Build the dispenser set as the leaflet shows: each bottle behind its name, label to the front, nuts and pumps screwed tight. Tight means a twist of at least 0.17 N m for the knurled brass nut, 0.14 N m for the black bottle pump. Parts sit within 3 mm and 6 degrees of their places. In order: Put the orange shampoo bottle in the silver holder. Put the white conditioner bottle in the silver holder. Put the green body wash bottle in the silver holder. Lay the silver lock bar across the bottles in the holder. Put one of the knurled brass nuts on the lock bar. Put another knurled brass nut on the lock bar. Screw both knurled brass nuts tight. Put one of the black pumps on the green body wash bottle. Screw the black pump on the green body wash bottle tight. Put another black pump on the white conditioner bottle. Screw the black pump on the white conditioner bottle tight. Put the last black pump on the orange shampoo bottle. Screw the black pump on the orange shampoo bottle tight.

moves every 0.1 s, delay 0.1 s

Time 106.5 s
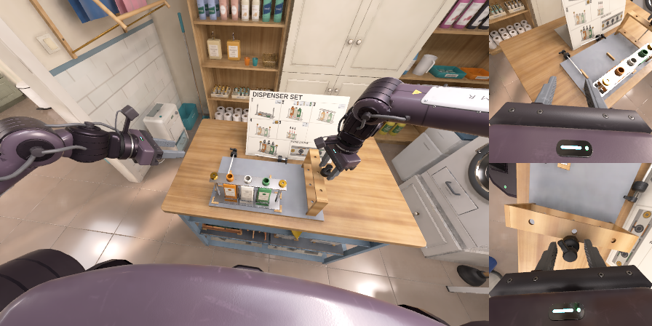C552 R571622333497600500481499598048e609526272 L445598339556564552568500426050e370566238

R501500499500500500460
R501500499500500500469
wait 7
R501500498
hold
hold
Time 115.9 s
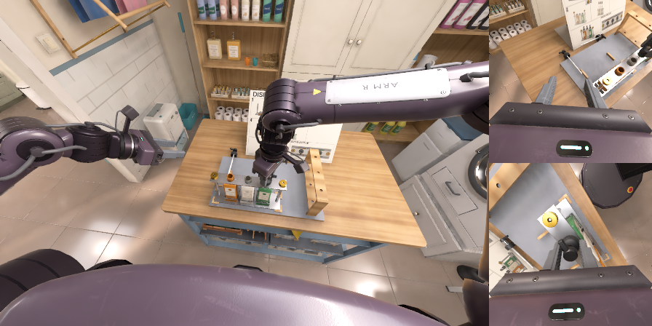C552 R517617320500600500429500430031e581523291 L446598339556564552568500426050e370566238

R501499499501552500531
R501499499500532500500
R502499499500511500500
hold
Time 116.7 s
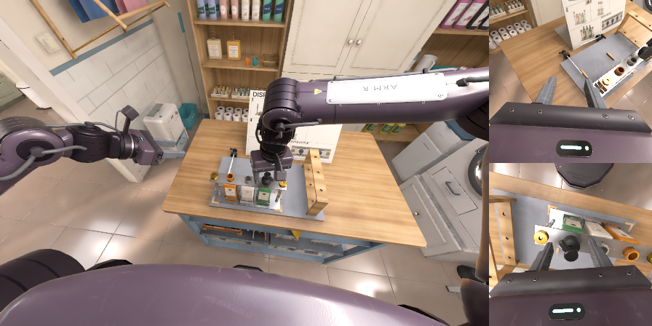C552 R517617321500600500402500483062e582525292 L446598339556564552568500426050e370566238

R501499499500457500500e494489498
R501499499500448500500
R501499499500446500500
R501500498500446500500e493488496
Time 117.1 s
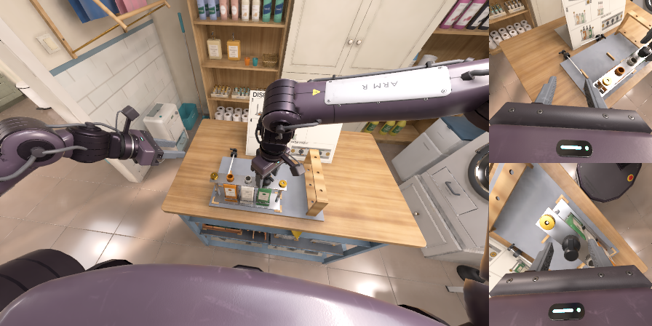C552 R517617321500600500432500426062e580522291 L446599339556564552568500426050e370566238

R501499499500446500500
R501499499500447500500
R500499499500447500500e491487496
R501500498500446500500
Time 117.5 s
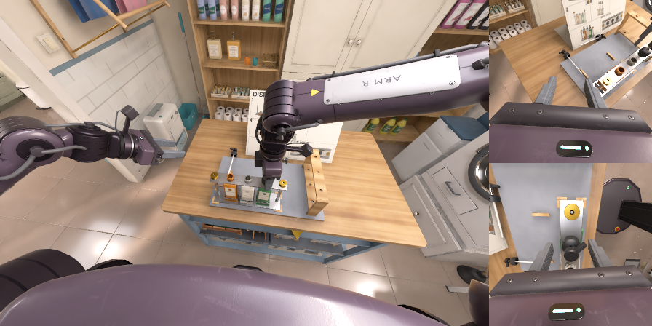C552 R517617321500600500509500400062e578516289 L446598339556564552568500426050e370566238

R501499498500446500500e491487495
R501499499500447500500
R501499499500447500500e489487495
R501500499500447501500
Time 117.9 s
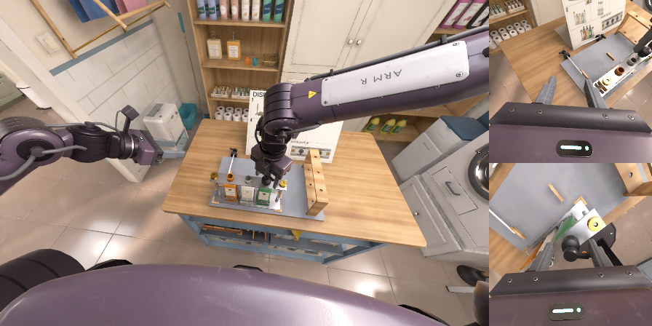C552 R517617321500600500580499439062e574510287 L446598339556564552568500426050e370566238

R501499499500446500500
R501499499500447500500e487488493
R501499499500447500500
R501499498500446500500e494496498
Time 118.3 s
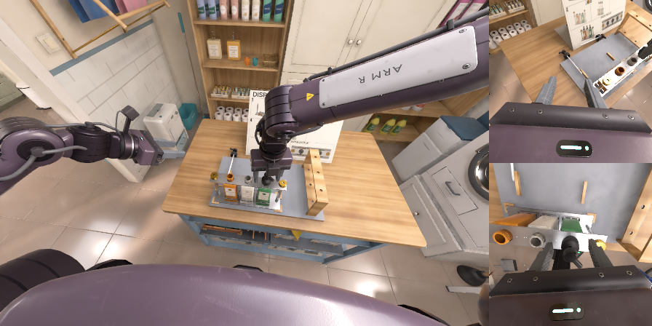C552 R517617321500600500598500518062e569504283 L446598339556564552568500426050e370565238

R501499499500446500463e498500501
R501500499500447500500e499501501
R501500499500451500500
R501499499500470500500e498500500
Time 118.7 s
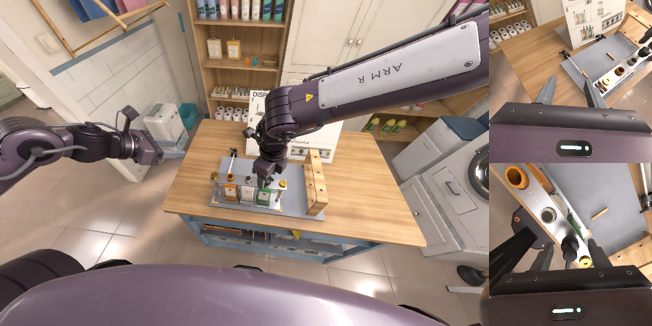C552 R517617321500600500554500584054e568503282 L446598339556564552568500426050e370565238

R501499499500490500500
hold
hold
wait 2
R501500499500522500500
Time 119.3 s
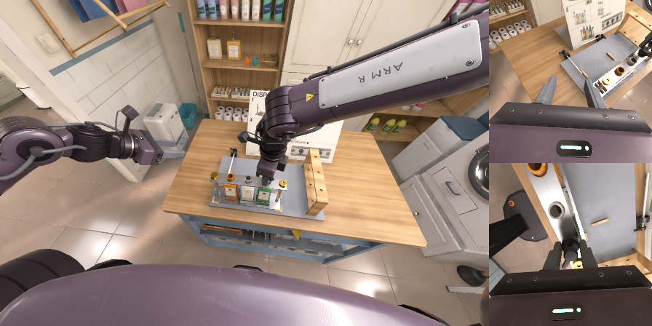C552 R517617321500600500538500592031e568503282 L446598339556564552568500426050e370566238

R501500499500545500500
R501500499500552501500e510512508
R501500499500553501500
R501500499501552500500
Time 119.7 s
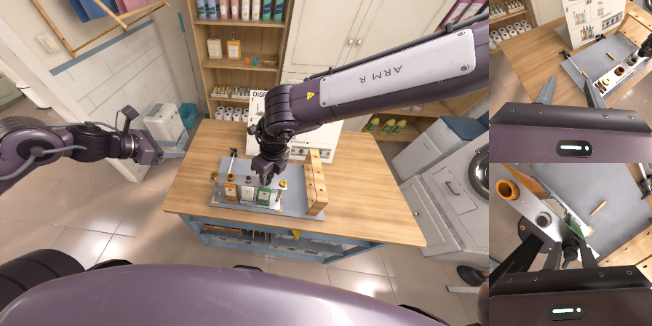C552 R517617321500600500581500559031e571506285 L446598339556564552568500426050e370566238

R501500499501552500500
R501500499500553500500e508513506
R502500499500553500500
R502500499501552500500
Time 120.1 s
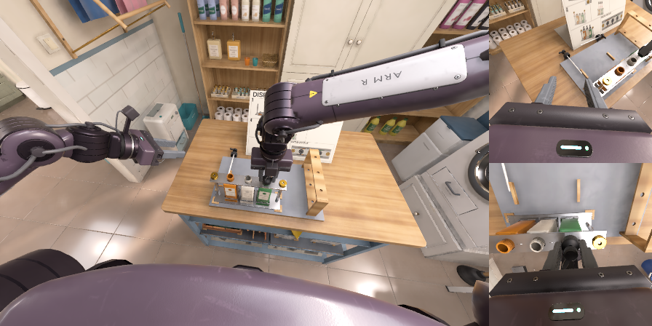C552 R517617321500600500598500482031e575512287 L446598339556564552568500426050e370566238

R502500499501552500500e507512505
R502500499501553501500
R502500498501552501500
R502500498501552500500e504511504
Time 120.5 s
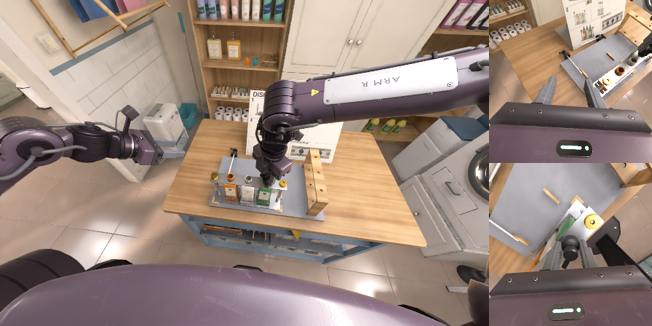C552 R517617321500600499554499416031e579518290 L446598339556564552568500426050e371566238

R502500498501553500500
R502500498501553500500
R502500498500552500500e498502502
R502500499500552500500e496498501
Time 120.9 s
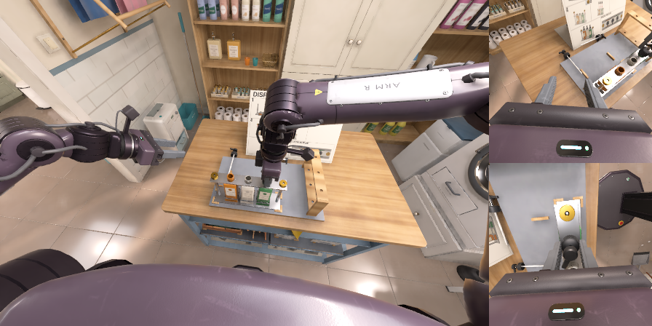C552 R517617321500600500476500403031e582524291 L446598339556564552568500426050e371566238

R502500499501553499500e496499501
R502500499501553499500e496499501
R501500499501549499531
R502500499501530499500
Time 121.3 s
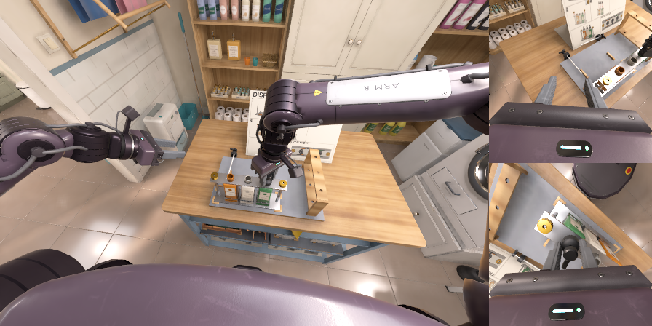C552 R517617321499600500413499450031e582523291 L446599339556564552568500426050e371566238

R502500499
R502500498500501500500
R500500498500500500500
hold
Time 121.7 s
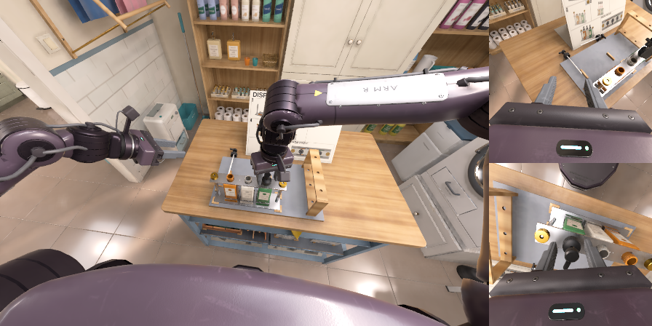C552 R517618320500600500403500475055e582525291 L446599339556564552568500426050e370566238

R500499499500496500500
R501499500500475500500e495492498
R501500500500453500500
R501500499500444500500
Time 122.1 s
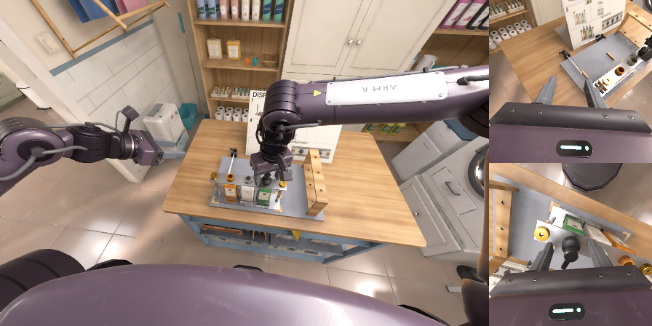C552 R517617321500600500409500459062e581523291 L445599339556564552568500426050e370566238

R501500498500443500500e492485496
R501499498500443500500
R501499499500443500500
R501500499500443500500e491488496
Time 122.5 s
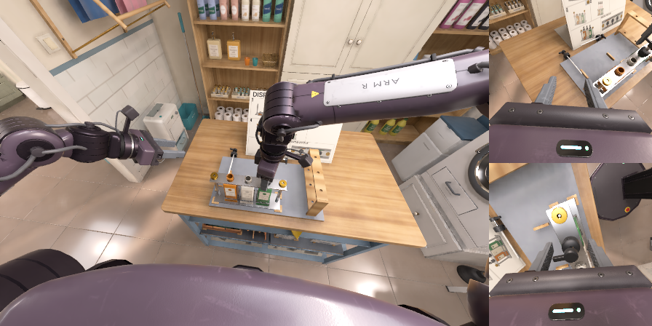C552 R517617321500600500473500404062e578517289 L446598339556564552568500426050e370566238

R501499499500442500500
R501499499500442500500
R501499499500443500500e489486494
R501499498500443501500
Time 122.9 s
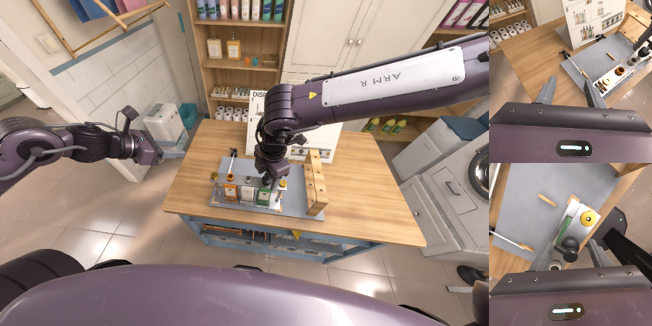C552 R517618321500600500558500419062e575512287 L446598339556564552568500426050e370566238

R501499499500443501500
R501499499500443500500e486486494
R501499499500443500500
R500500498500442500500e493495497
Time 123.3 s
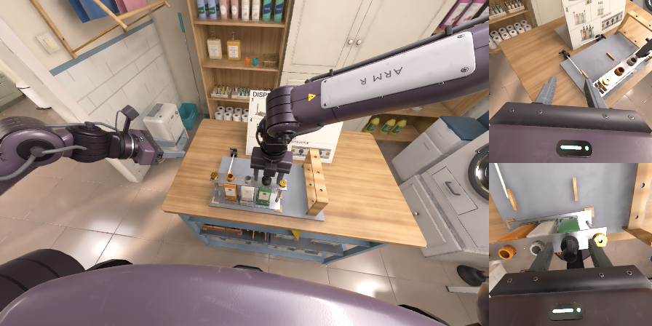C552 R517618321500600500600500493062e570505284 L446598339556564552568500426050e370566238

R500500498500442500500e501503501
R502499500500443500500
R501499500500443501500e498499501
R501499499500443500500e502503503
